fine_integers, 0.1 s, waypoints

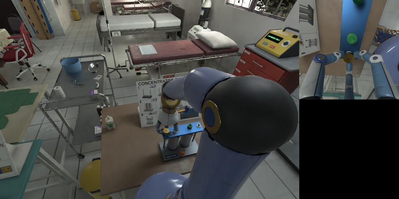R 374 -32 195, -1 0 -100, -93 38 1, 27, tips 0 -21 146, 18 12 146, -19 12 146. Base. Camera 20 132 761, 71 -16 -69, -23 -97 0
37386,-3246,19505,17503,-25992,-51,2720,0,-2125,14593,1751,1163,14631,-1936,1152,14642,0,0,0

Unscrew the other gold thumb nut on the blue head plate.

37417,-3241,20119,12718,-28676,-29,3201,0,-2408,14592,1945,1209,14629,-2173,1242,14589,51,-9,11
